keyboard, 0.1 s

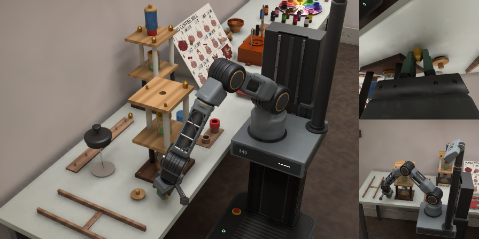R -86 1147 1197, -24 94 24, -71 0 -71, 19. Base. Camera 2006, -1 57 82, 100 3 0

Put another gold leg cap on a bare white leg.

> d5 r18 s3 e1 x19
